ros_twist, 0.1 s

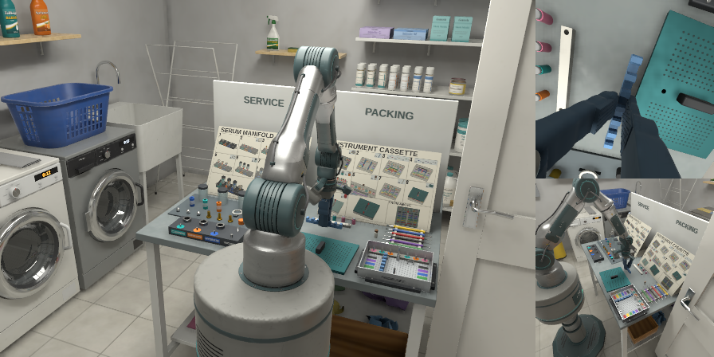R 472 248 55, 1 1 -100, -89 -46 -2, 11. Base. Camera -596 -723 786, 59 71 -37, 77 -63 2

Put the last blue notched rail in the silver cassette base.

twist: {linear: {x: 0.024, y: -0.214, z: 0.103}, angular: {x: 0.00, y: 0.03, z: -0.97}}
gripper: {position: 0.008}
cmd_vel: {linear: {x: 0.000, y: 0.000}, angular: {z: 0.00}}
